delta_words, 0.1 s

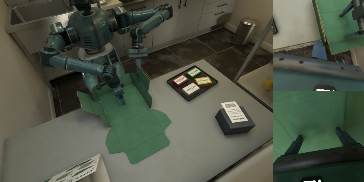R -136 726 580, 12 99 6, -45 0 89, 100. L -18 636 717, 2 82 -57, -100 0 -5, 0. Base. Camera 1542, -4 76 65, 100 5 0

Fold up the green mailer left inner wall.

R down 13 away 1 ccw 1 open 1 L left 33 up 8 near 18 tipaway 0 B500500500
